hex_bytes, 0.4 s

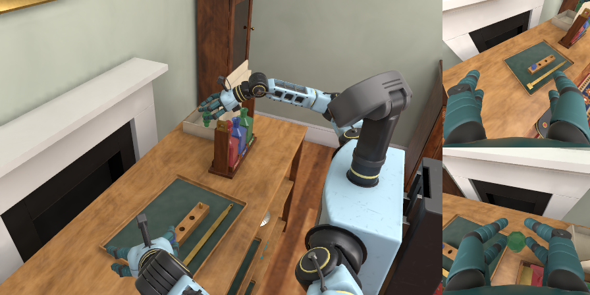R -44 620 1113, -84 54 11, 12 0 99, 25, tips 19 -20 131, 19 20 131, -19 22 131, -19 -22 131. L -151 602 472, -34 59 73, 90 -2 43, 112, tips 19 66 131, 19 -66 131, -19 -66 131, -19 66 131. Base. Camera 937, 1 58 82, 100 -2 0

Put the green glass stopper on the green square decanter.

721C8568D5897DF9A9C828008008008008008008007F37FF80080E7FF803804801800800800000800800800800800800800800800800800800800800800
